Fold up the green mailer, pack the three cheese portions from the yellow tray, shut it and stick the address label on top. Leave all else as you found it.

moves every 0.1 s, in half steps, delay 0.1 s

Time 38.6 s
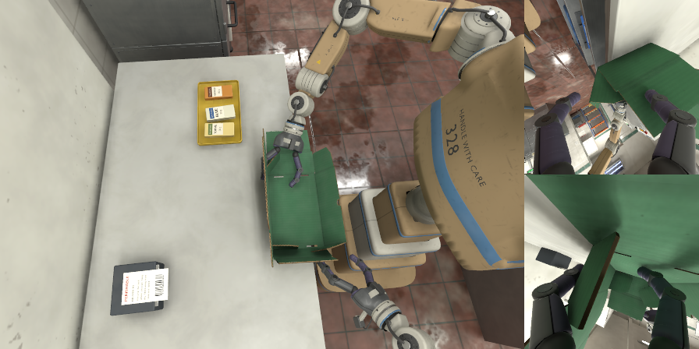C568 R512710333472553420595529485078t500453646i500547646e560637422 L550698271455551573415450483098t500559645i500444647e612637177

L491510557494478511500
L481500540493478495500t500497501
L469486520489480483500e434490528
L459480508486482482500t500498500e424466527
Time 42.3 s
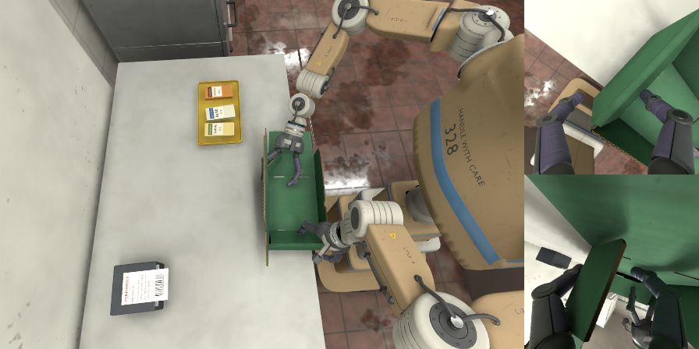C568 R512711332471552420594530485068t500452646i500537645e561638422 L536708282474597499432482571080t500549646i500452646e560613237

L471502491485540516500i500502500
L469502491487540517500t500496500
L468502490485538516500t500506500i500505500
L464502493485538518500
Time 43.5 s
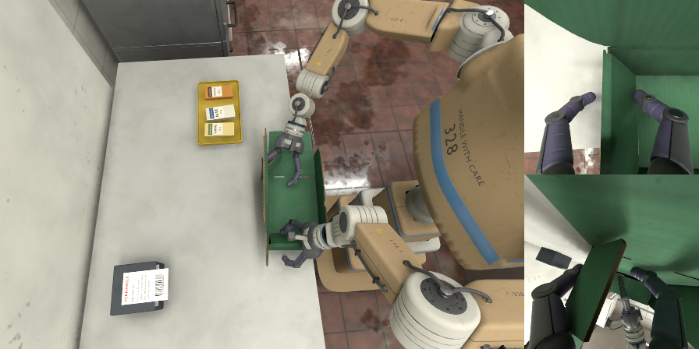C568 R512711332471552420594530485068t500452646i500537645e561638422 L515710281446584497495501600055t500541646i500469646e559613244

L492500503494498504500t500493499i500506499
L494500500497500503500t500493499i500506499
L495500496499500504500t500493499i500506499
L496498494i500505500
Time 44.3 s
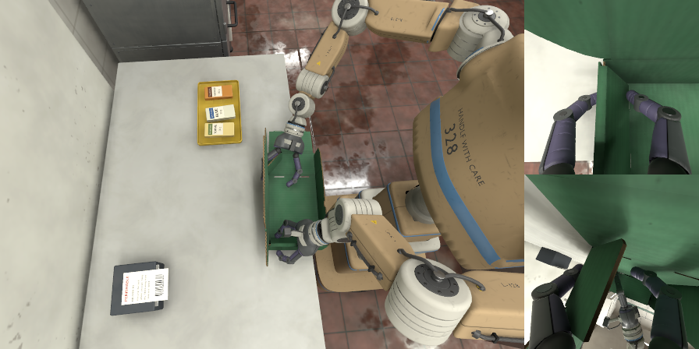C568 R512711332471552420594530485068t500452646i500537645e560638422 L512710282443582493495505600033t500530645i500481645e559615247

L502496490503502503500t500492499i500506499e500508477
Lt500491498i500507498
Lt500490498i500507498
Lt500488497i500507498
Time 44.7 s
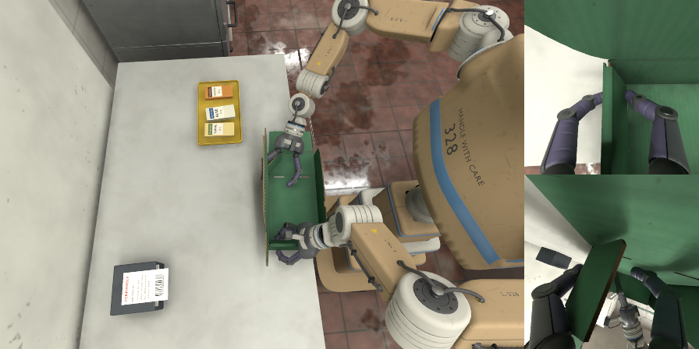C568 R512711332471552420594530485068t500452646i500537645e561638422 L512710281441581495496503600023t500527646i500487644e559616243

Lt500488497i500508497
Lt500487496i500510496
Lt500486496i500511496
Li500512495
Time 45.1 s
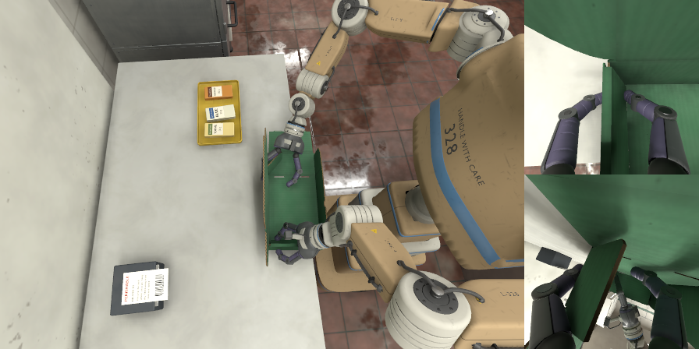C568 R512711332471552420594530485068t500452646i500537645e560638422 L512710281441581496496503600021t500525646i500488644e559616243

Lt500485495i500513495
Lt500484495i500514494
Lt500483494i500515493
Lt500483494i500515493
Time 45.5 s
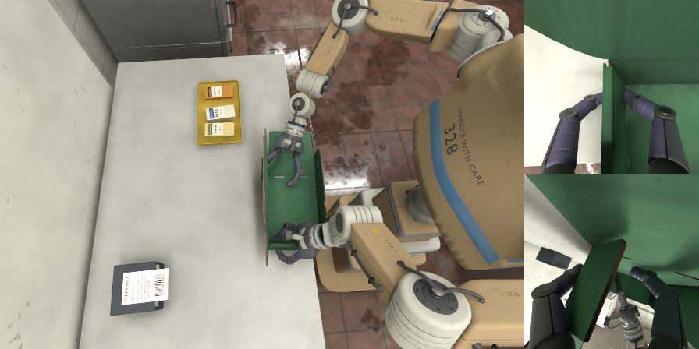C568 R512711332471552420594530485068t500452646i500537645e560638422 L512710280441581496496503600019t500525646i500489644e559616243

Lt500481494i500518492
Lt500481494i500519491
Lt500481493i500520490
Lt500482493i500522489
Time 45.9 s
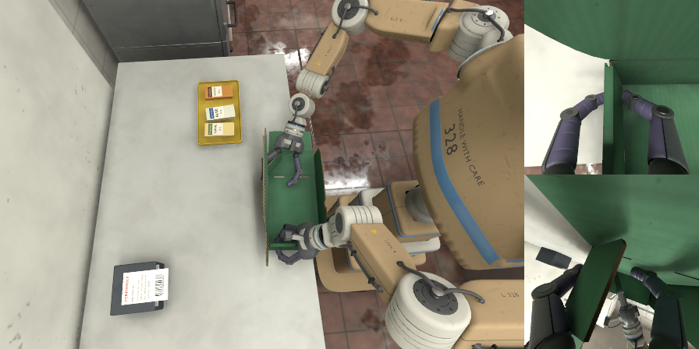C568 R512711332471552420594530485068t500452646i500537645e561638422 L512710280441581495496503600012t500520645i500491643e559616243

Lt500483493i500522489
Lt500486494
Lt500485493i500524486
Li500525485
L503496503499498502500t500482492i500526485
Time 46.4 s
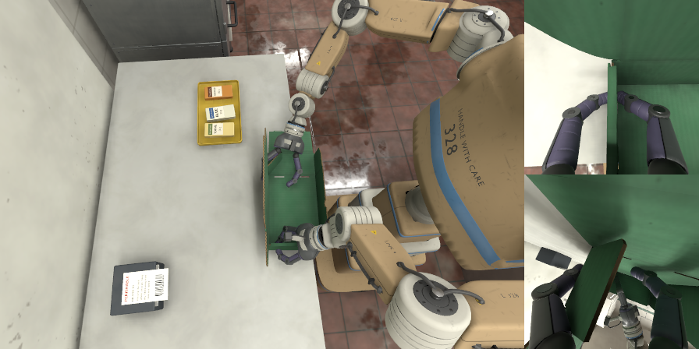C568 R512711332471552420594530485068t500452646i500537645e561638422 L512710280441581495496503600004t500514644i500494643e559616243

L502498505491492507500t500484493i500524487
L502500507482488513500t500487495i500520490
L501502509480488518500t500490496i500517492
L502506507484490524500t500492497i500515493
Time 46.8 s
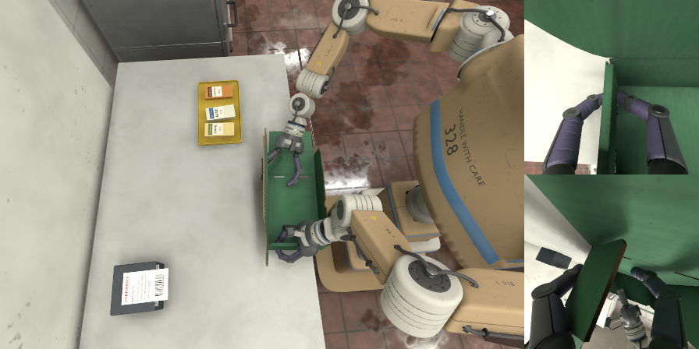C568 R512711332471553420594530485068t500452646i500537645e561638422 L512710280438577487491510599004t500514644i500494644e559618250

L502510505491492522500t500493498i500515493
L503512503497496518500t500495498i500514493
L503514503499500515500t500496499
L504516501500500511500t500497499i500514493e505534508
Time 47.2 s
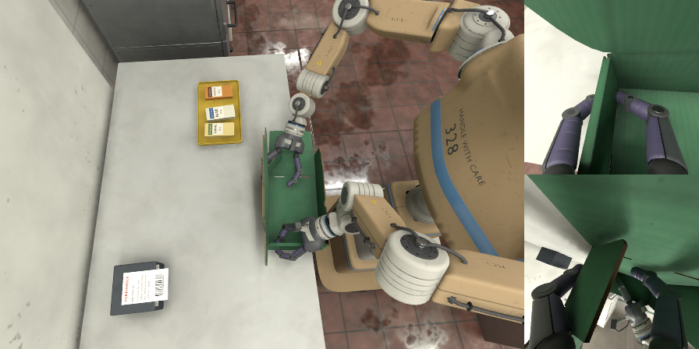C568 R512711332471552420594530485068t500452646i500537645e560638422 L512711280427565478484515598005t500513644i500492645e561624261

Li500514494
Lt500494498i500512495
L503512503
hold
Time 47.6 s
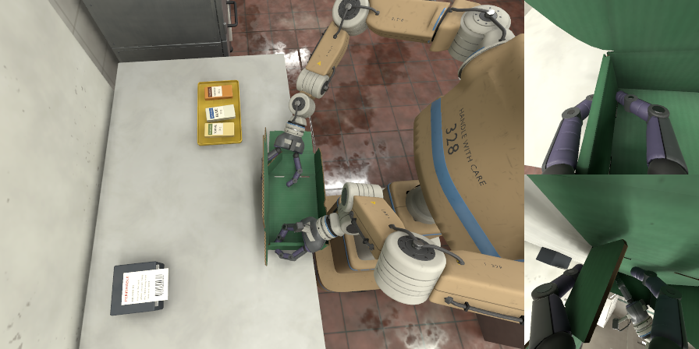C568 R512711332471552420594530485068t500452646i500537645e560638422 L512711280426564478484515598005t500513644i500492645e561627261

R507512503 Lt500490496i500519491
R506504502 Lt500481491i500531481
R505494504503502499500t500500501 Lt500477487i500536475
R506484507502506494500i500511501 Lt500477487i500537474
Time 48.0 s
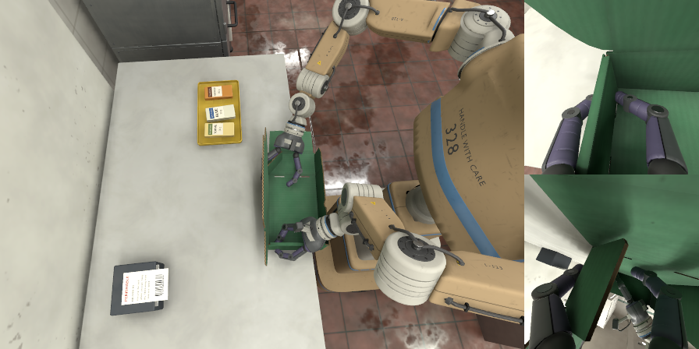C568 R512711332471553420594530485068t500452646i500537645e560637422 L511711281426564478484515598004t500512643i500492645e561627260

R507476511500506489500t500498500i500510501 Lt500477487
R506478519499502485500t500491499i500512500
R505484527500496483500t500491499
R508490531500486483500t500493500
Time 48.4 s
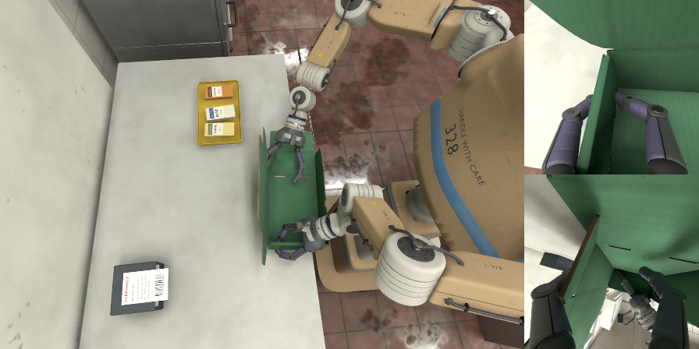C568 R513707336474555421596521483089t500446646i500552647e561634425 L511711281426564479485515598003t500511643i500492644e561626260

R509492531499480485500t500498500
R515494529499476485500
R515494529499474487500t500496500i500506500
R516496532500474489500t500493500i500508500
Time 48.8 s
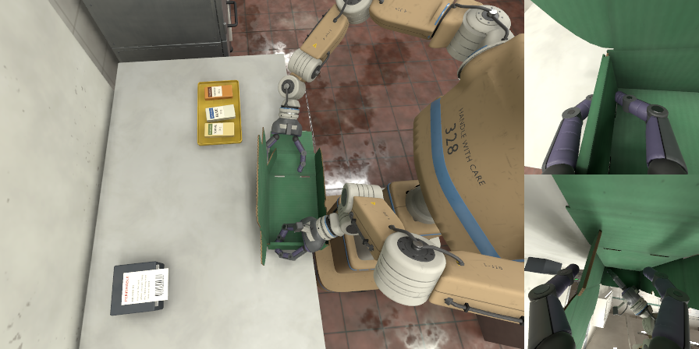C568 R515706342489557418599511495097t500443646i500556646e561631426 L511711281426564479485515598003t500511643i500492644e561626260

R518496532501474492500
R520494533501472492500
R520496533501472492500
R520496531502474494500
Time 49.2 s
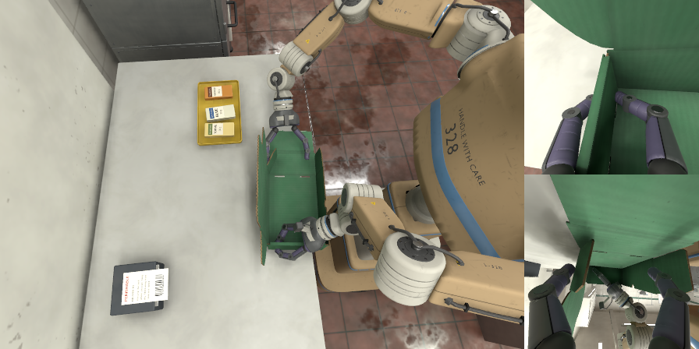C568 R520706350512557418599503516111t500436646i500564647e560630424 L511711281426564479485515598003t500511643i500492644e561626260

R521496525501478496500t500495500i500505500
R519496518501484498500t500495500
R518498513501486498500t500495500
R518498509501490498500
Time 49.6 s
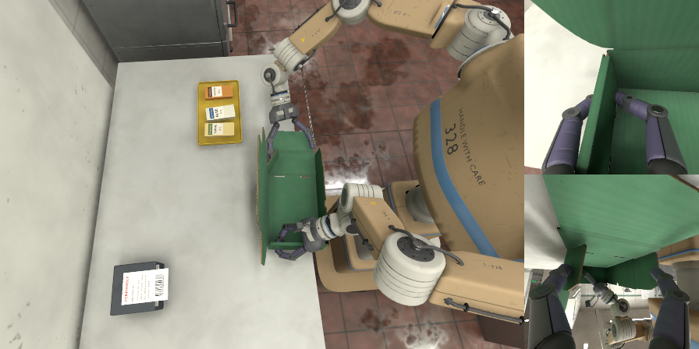C568 R524706356524557421595501530122t500430646i500568646e558628421 L511711281426564479485515598003t500511643i500492644e561626260

R515498506500492500500
R510498502500496500500
Rt500502501
Rt500503501
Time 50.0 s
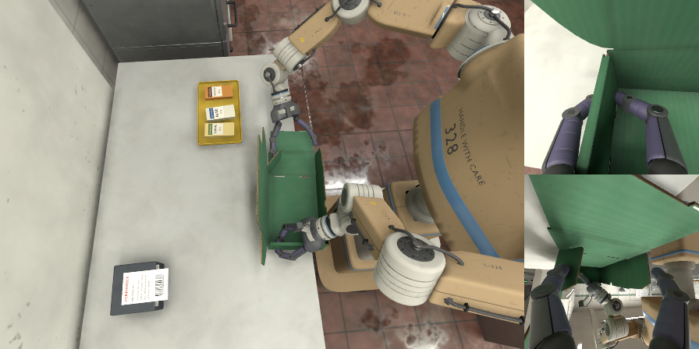C568 R526706357528557423594500535125t500427645i500569646e558628420 L511711281426564479485515598003t500511643i500492644e561626260

Rt500504501
hold
Rt500503501
hold
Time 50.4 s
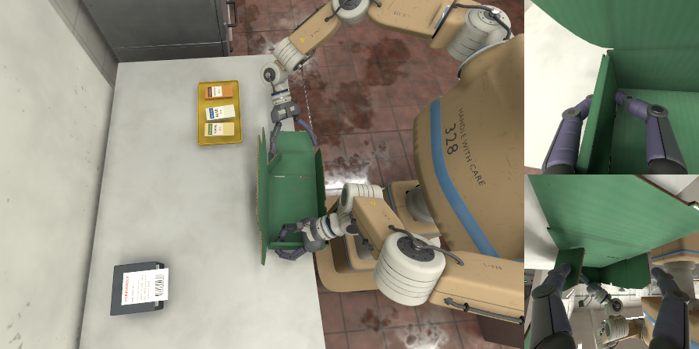C568 R526706357528557423594500535122t500430646i500569646e558628420 L511711281426564479485515598003t500511643i500492644e561626260

R503498497
Rt500502500
hold
hold
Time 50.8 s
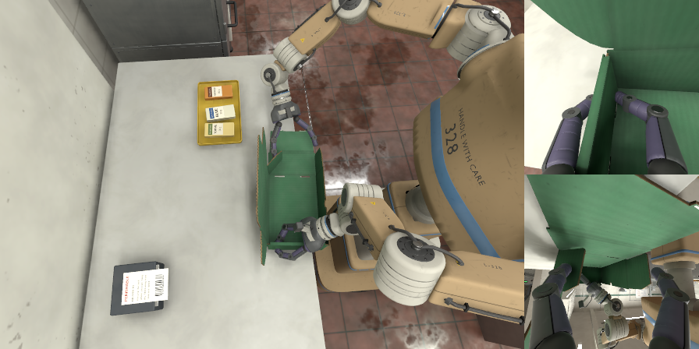C568 R526706357528557423594500535121t500431646i500569646e558628420 L511711281426564479485515598003t500511643i500492644e561626260

R526496499500502500500t500499500i500502500
R544498495500508500500t500496500i500504500e523500541
R539498481500518500500
R525498469502524501500t500504501i500495500
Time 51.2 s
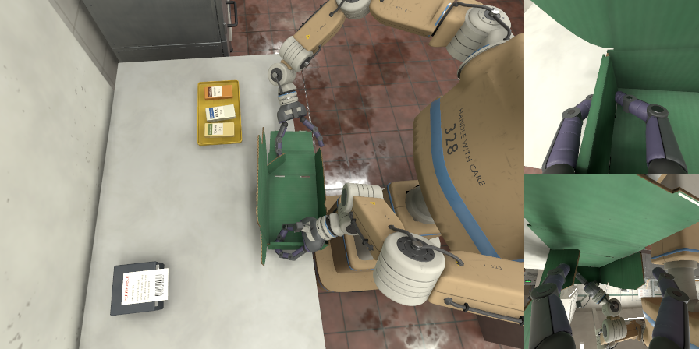C568 R530706356526556422595500532126t500428646i500571646e560627425 L511711281426564479485515598003t500511643i500492644e561626260

R506496466502524501500t500508502i500491502
R494496476500518500500t500518504i500476505
R487498484498514499500t500530503i500459503
R486498486500510500500t500530501i500456499
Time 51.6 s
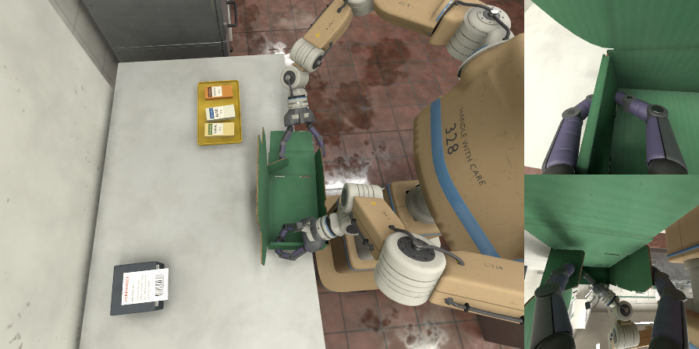C568 R531706351512557419599500515102t500439648i500558650e565629431 L511711281426564479485515598003t500511643i500492644e561626260

R488498487500508500500t500527499i500459495
R488496487500508500500
R490496488500508500500t500487498i500522497
R492496488500508500500t500474497i500547496
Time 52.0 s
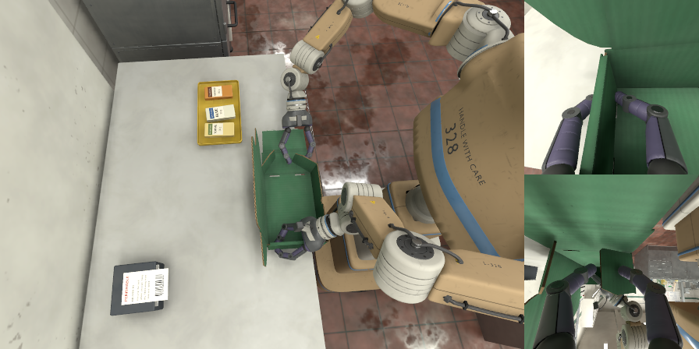C568 R528706348507557418600500509031t500469649i500517647e565630431 L511711281426563478484515598003t500511643i500492644e561627261

R496498488500506500500i500552494
Ri500536493
Ri500506499
Rt500499500i500492503
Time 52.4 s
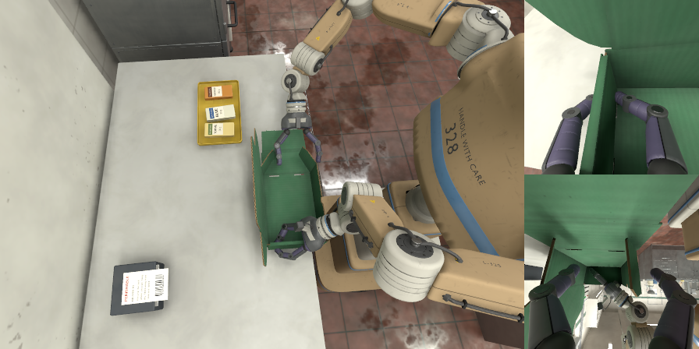C568 R527706347505557418600500505109t500443646i500569643e565631430 L511711281425563478483515598003t500511643i500492644e561628261

Ri500488504 L503498499
hold
Ri500496501
hold
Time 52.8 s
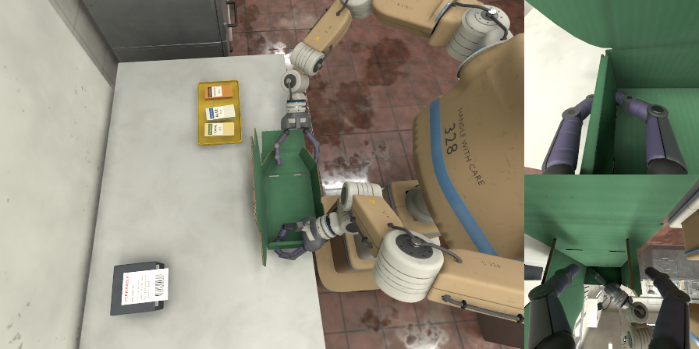C568 R527706347505557418600500505099t500443646i500558646e565631430 L511711281426563478483514598003t500511643i500492644e561627261

hold
R500496496502502501500 L505504498
R497494492502504501500 L505508498
R496494488500504500500 L506510496
R497496484500504500500t500503500i500495500
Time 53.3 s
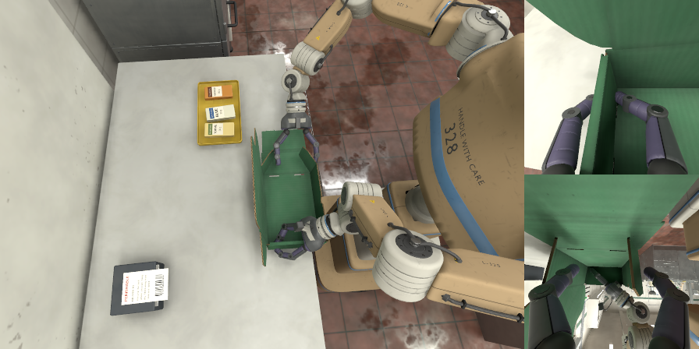C568 R527706346503557418600500504098t500443646i500557647e565630430 L511711281425563478483514598003t500511643i500492644e561627261

R497498480500506500500
R497498475500506500500t500503500i500499500
R498498467500506500500t500503500
R497498458i500498501
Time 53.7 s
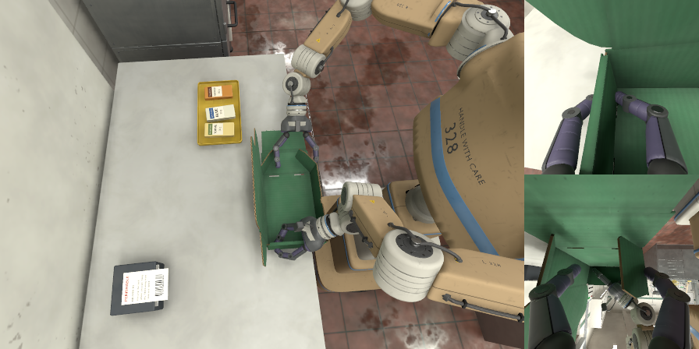C568 R526706343501557418600500501096t500445646i500558646e564631429 L511711281425563478483515598003t500511643i500492644e561628261

R496498449t500501501i500490502
R497500445t500511501i500473502
R498500444t500523499i500455497 L506508500
R498498444501504503500t500531495i500445490
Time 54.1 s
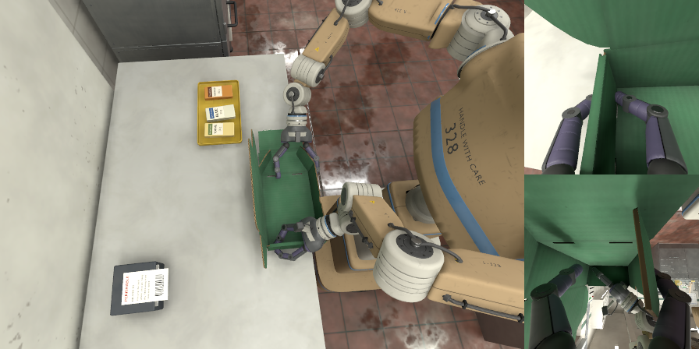C568 R525706334500557418600499500092t500449647i500558646e561633424 L511711280425562477483515597003t500511643i500492644e561628261

R495498456501504503500t500522496i500455491
Rt500480501i500514501
R493494523i500527502
R495492569t500491502i500513503
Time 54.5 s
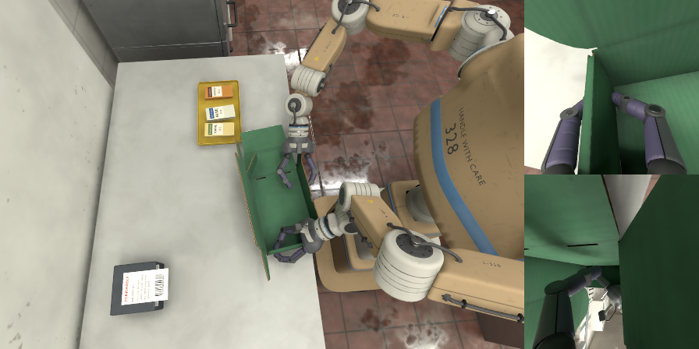C568 R526706326500558418600499500040t500473644i500530645e558634420 L511712279426563475481516597003t500507642i500487646e561628262

R506490596499502504500t500497499i500511499
R514488599495500507500t500504499i500499499e541482561
R521490598494500511500t500502499i500498499
R526492595494500511500t500515499i500479499
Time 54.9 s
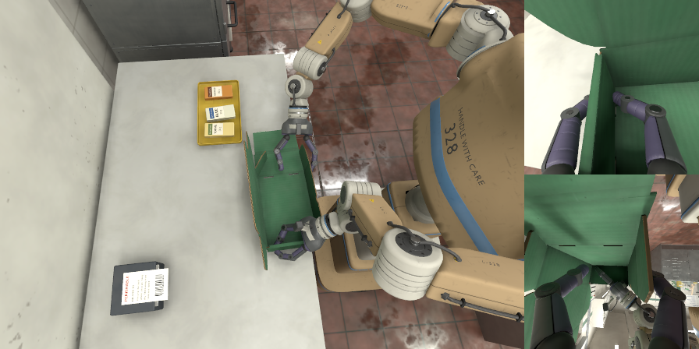C568 R526705344497556417600502498078t500457646i500551647e566631431 L511712281426563476482516597003t500508642i500489645e561628262

R535494593495500507500t500504500i500496500
R543496589497498503500i500495500
R553500586496498500500i500499500
R560504578i500497500
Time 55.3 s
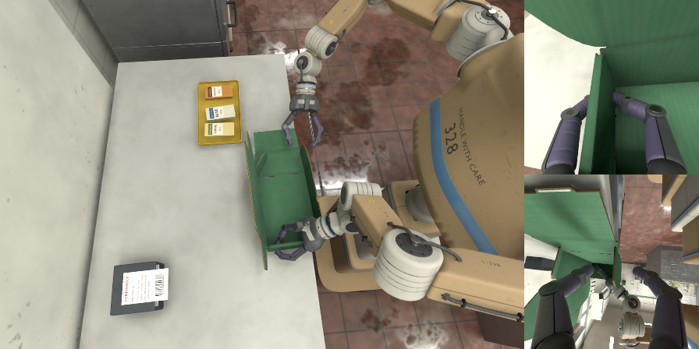C568 R532704364494553416600508498061t500464646i500541647e578629444 L511712281426563477483515597003t500508642i500489645e561628262

R567508572495498496500
R566508563496498494500
R545504540
R517500513498500499500
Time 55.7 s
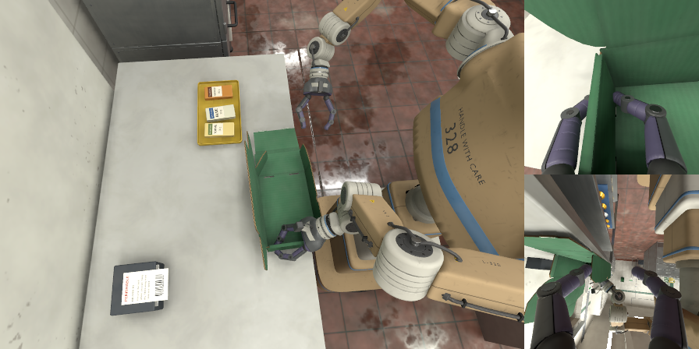C568 R545706380495550414600506498060t500462646i500538647e591628452 L511712281426563477483515597003t500508642i500489645e561628261

hold
hold
R501496496
hold
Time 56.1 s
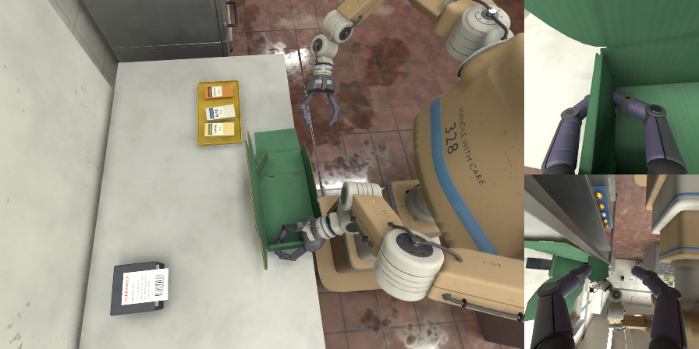C568 R547706382495550413600506498060t500462646i500538647e593628452 L511712281425563477483515597003t500508642i500489645e561628261

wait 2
R484496492503494499500t500487500i500512500 Li500539475
R468494483505488498500t500485500i500515500
R460494481507486498500t500487500
R462494481507486498500
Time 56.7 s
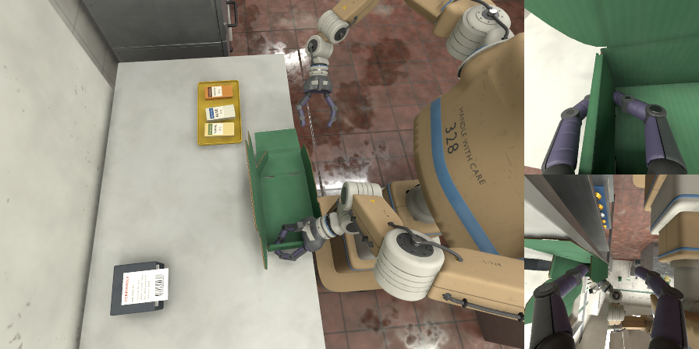C568 R544706380500551414600505502078t500452646i500547647e588628450 L511712281426563477483515597003t500508642i500489645e561628261

R462494481507486498500 L504508500
R464496482507486498500
R468496483506488500500
R470496482504490500500
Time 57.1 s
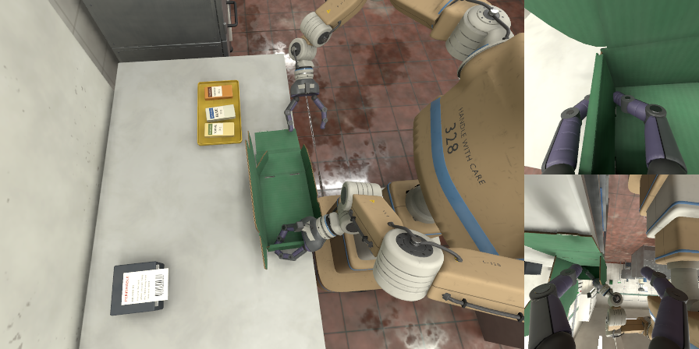C568 R536705377509555417599503513090t500447646i500553647e577627443 L511712281425563477483515597003t500508642i500489645e561628262

R472496483503492499500 L504510500
R474496484503494499500t500496500i500504500
R476496484502496501500t500485500i500516500
R479498483502496501500t500485501i500518500
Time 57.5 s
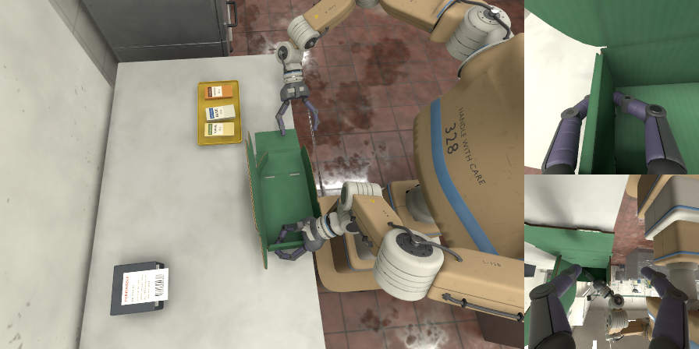C568 R529705374515557419598502520091t500446646i500554647e569627436 L511712281425563477483515597003t500508642i500489645e561628262

R480498486
R480496486500498500500t500494500
R482496487i500502500 Li500540473
R482498487t500497499
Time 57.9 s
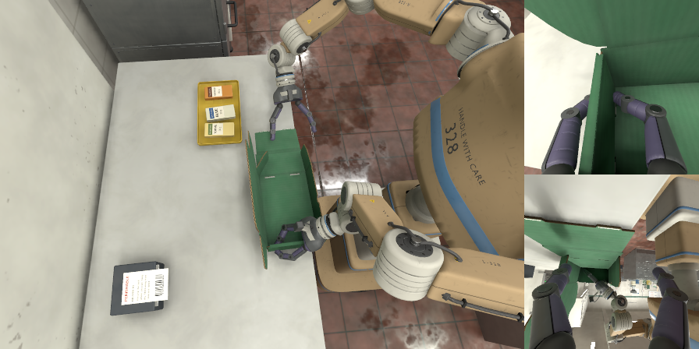C568 R524705371517557420598502522125t500430647i500571647e565628431 L511712281426563477483515597003t500508642i500489645e561628262

R482498487
R483498489
R483498487500498500500
R486498486 L505512498
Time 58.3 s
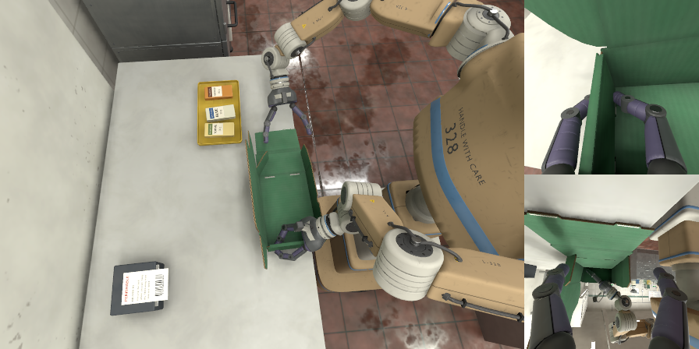C568 R520705369517557420597502522126t500427646i500572647e562630427 L511712281426563477483515597003t500508642i500489645e561628262

R489496485
R490496486
R494498483502498501500
R498498478502494501500t500499500i500501500
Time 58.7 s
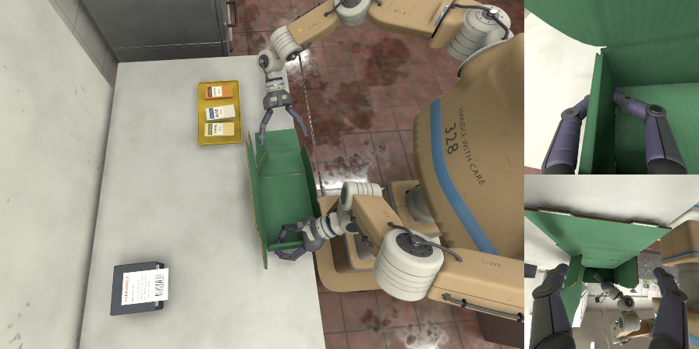C568 R517705366518557420597502523126t500427646i500572647e559631423 L511712281426563477483515597003t500508642i500489645e561628262

R501498470501486498500
R508498462501478498500
R522498464501476498500
R533498470501484498500
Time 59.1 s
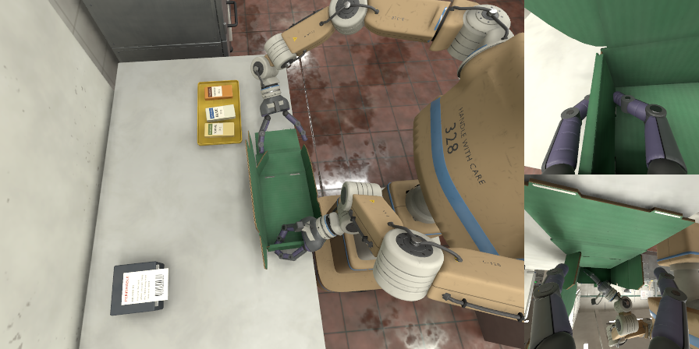C568 R517706361527557422594501533126t500426646i500573646e555632415 L511712281426563477483515597003t500508642i500489645e561628261

R530498471500500500500
R520498469500514500500t500501500i500495500 L506514500
R507496475500514500500
R499496485500508500500i500495500
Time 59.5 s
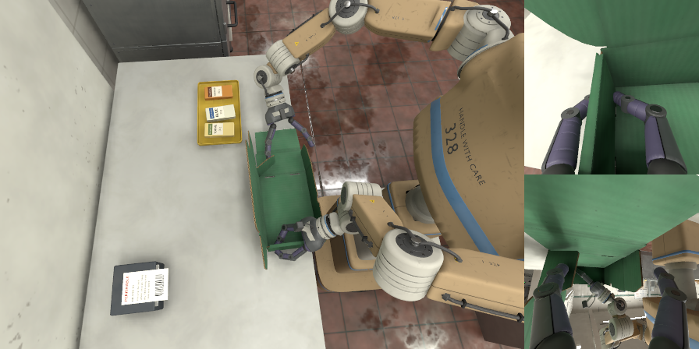C568 R522706355528557423594500535126t500426646i500572647e556631416 L511712281425563477483515597003t500508642i500489645e561628262

R493496491500504500500t500505501i500496501
R489498494t500515504i500482504
R491498496t500525504i500466503
R493498495t500535502i500449498
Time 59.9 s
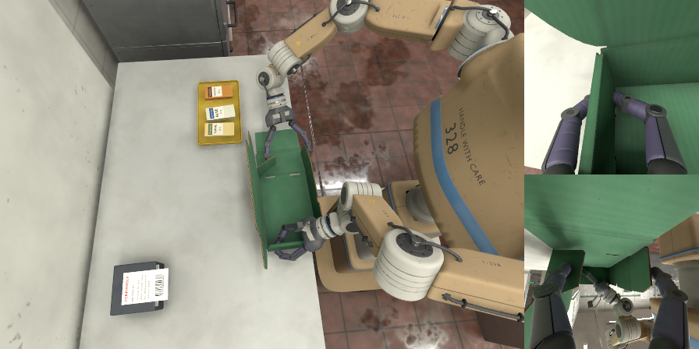C568 R521706352525557422595500531115t500432647i500564648e556631417 L511712281426563477483515597003t500508642i500489645e561628262

R494496493t500530500i500456495
R494496493t500525495i500461485
R494496493t500525490i500476486
R494498493t500514493i500495494
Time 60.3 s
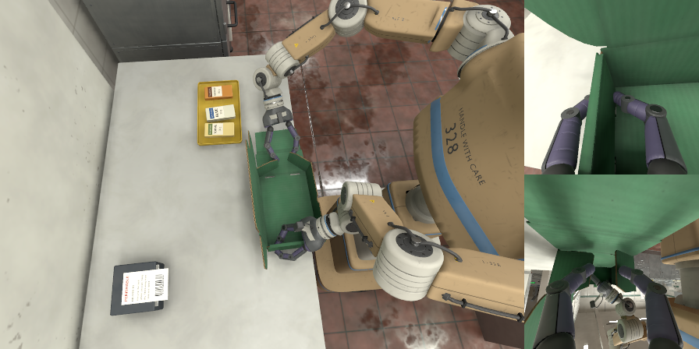C568 R519705352525557422595500531028t500469649i500513645e555632414 L511712281425563477483515597003t500508642i500489645e561628262

R496498494t500497501i500522508
R496498494t500479504i500541510
Rt500462503i500557505
R507496494t500455499i500559497 L503498499500500500500
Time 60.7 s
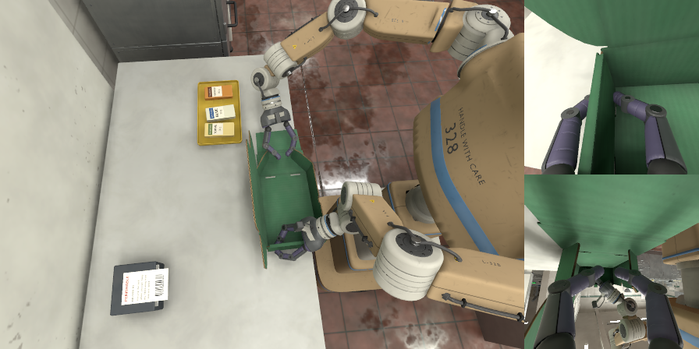C568 R517706352525557422595500530024t500477645i500518644e555632413 L511712281425563477483516597002t500508642i500489645e561628261

Rt500462495i500547491
Rt500480496i500525493
Ri500509497
Rt500501500i500498500
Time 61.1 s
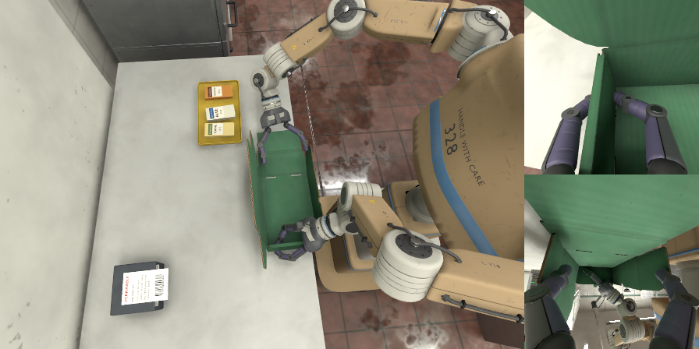C568 R517706351525557422595500531126t500430643i500576641e555632413 L511711280426563477483516597003t500509642i500490645e561628262

R503498499t500505502i500492503
Rt500508502i500484505 L504502500
R500498494t500510502i500481505 L504510500504500501500
R498496489t500510502i500484504 L506516500
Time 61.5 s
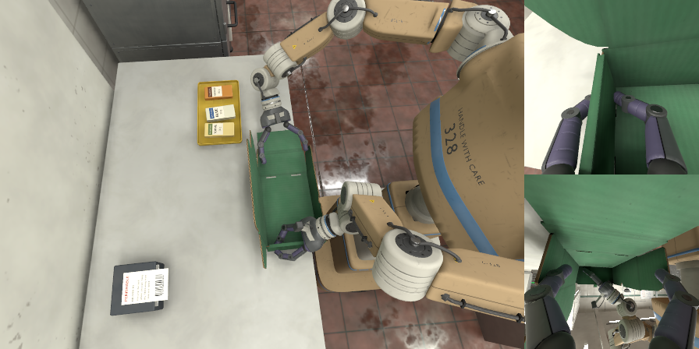C568 R517706352525557422595500531120t500434644i500571643e555632413 L511711280426563477483516597003t500509642i500490645e561628262

Rt500508502
hold
Ri500498500
R503498499t500501500
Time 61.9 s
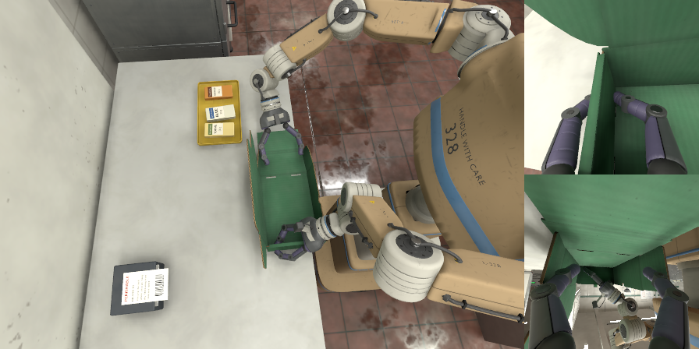C568 R517706350525557422595500531094t500444646i500555647e554633412 L511712280425563477483515597002t500509642i500490645e561628261

hold
Rt500499500i500499500
R501498503504512501500t500510500i500488500
R501496509508530501500t500511500
